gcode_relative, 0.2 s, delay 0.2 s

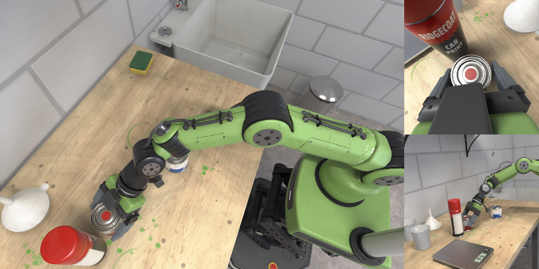R 574 351 944, 29 61 -74, 90 -43 0, 90. Camera 357 382 1578, 13 -50 -86, -92 -38 8

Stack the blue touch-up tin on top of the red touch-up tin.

G91 G1 X-2.2 Y-4.4 Z7.6 A0.0 B0.0 C0.0 S93.6
